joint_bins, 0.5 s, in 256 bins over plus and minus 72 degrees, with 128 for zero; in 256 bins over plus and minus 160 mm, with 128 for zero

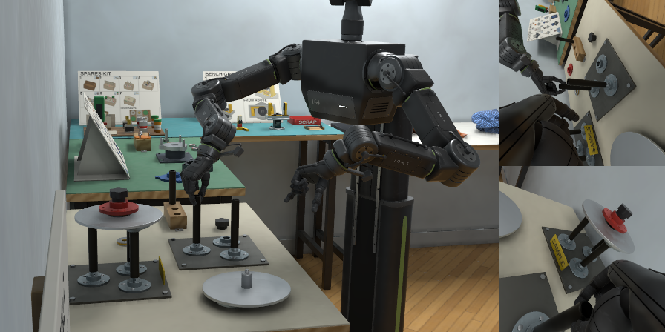R joints 68 25 -90 91 36 -63 67, 570 -25 150, -1 0 -100, 98 19 -1, 6, tips 6 26 103, 14 52 105, 6 38 52, -9 36 47, -18 35 43. L joints 3 48 0 111 80 -67 -87, 482 286 201, 57 0 -82, 0 100 0, 61, tips 13 11 103, 13 -89 104, 5 -37 63, -8 -34 56, -18 -33 50. Torso joints 831. Base. Camera 1576 1510 649, -59 -78 -21, -80 60 2

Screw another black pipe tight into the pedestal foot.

126 125 130 127 124 119 138 0 130 128 127 128 129 129 128 128 128 128 128 128 128 128 128 128 128 128 128 128 128 128 194 128 128 128 128 128 128 128 128 128 128 128 128 128 128 128 128 128 128 128
